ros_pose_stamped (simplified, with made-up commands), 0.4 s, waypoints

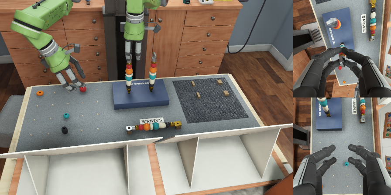R 585 -245 180, 0 43 -91, 100 0 0, 30, tips 18 -23 147, 18 23 147, -18 23 146, -18 -23 147. L 521 -32 235, 0 0 -100, 97 -23 0, 0, tips 18 5 146, 18 -8 146, -18 -9 147, -18 12 147. Base. Camera 1249 -132 757, -69 16 -71, 16 99 6
right_pose: {position: {x: 0.5851, y: -0.2449, z: 0.1804}, orientation: {x: -0.690, y: -0.690, z: -0.156, w: 0.152}}
right_gripper: {position: 0.0300}
right_thumb: {thumb_x: 0.0184, thumb_y: -0.0231, thumb_z: 0.1467}
right_index: {index_x: 0.0184, index_y: 0.0230, index_z: 0.1470}
right_middle: {middle_x: -0.0184, middle_y: 0.0232, middle_z: 0.1465}
right_ring: {ring_x: -0.0184, ring_y: -0.0233, ring_z: 0.1468}
left_pose: {position: {x: 0.5207, y: -0.0316, z: 0.2352}, orientation: {x: 0.783, y: 0.622, z: -0.001, w: 0.001}}
left_gripper: {position: 0.0000}
left_thumb: {thumb_x: 0.0183, thumb_y: 0.0050, thumb_z: 0.1462}
left_index: {index_x: 0.0184, index_y: -0.0080, index_z: 0.1462}
left_middle: {middle_x: -0.0184, middle_y: -0.0090, middle_z: 0.1468}
left_ring: {ring_x: -0.0184, ring_y: 0.0118, ring_z: 0.1465}
base: {forward: 0.0000, left: 0.0000, turn_left: 0.000}

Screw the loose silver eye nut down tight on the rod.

right_pose: {position: {x: 0.5852, y: -0.2448, z: 0.1803}, orientation: {x: -0.690, y: -0.690, z: -0.156, w: 0.153}}
right_gripper: {position: 0.0297}
right_thumb: {thumb_x: 0.0184, thumb_y: -0.0227, thumb_z: 0.1470}
right_index: {index_x: 0.0184, index_y: 0.0231, index_z: 0.1470}
right_middle: {middle_x: -0.0184, middle_y: 0.0231, middle_z: 0.1465}
right_ring: {ring_x: -0.0184, ring_y: -0.0240, ring_z: 0.1467}
left_pose: {position: {x: 0.5334, y: -0.0422, z: 0.2352}, orientation: {x: 0.980, y: 0.199, z: 0.002, w: 0.000}}
left_thumb: {thumb_x: 0.0183, thumb_y: 0.0023, thumb_z: 0.1452}
left_index: {index_x: 0.0184, index_y: -0.0048, index_z: 0.1441}
left_middle: {middle_x: -0.0184, middle_y: -0.0034, middle_z: 0.1445}
left_ring: {ring_x: -0.0184, ring_y: 0.0064, ring_z: 0.1447}
